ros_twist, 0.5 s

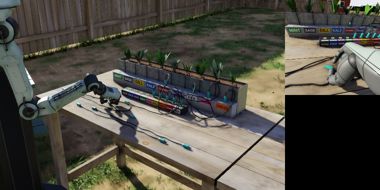R 232 471 13, -47 22 -86, 42 91 0, 10, tips 23 35 126, 24 76 127, 8 52 85, -13 48 76. Base. Camera 1554 -627 760, -64 67 -38, 73 68 -3

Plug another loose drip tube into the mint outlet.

twist: {linear: {x: 0.044, y: -0.020, z: 0.045}, angular: {x: 0.00, y: 0.00, z: 0.00}}
gripper: {position: 0.022}
thumb: {thumb_x: 0.000, thumb_y: -0.010, thumb_z: 0.003}
index: {index_x: -0.001, index_y: 0.011, index_z: 0.004}
middle: {middle_x: 0.000, middle_y: 0.000, middle_z: 0.005}
ring: {ring_x: 0.000, ring_y: 0.000, ring_z: 0.005}
cmd_vel: {linear: {x: 0.000, y: 0.000}, angular: {z: 0.000}}
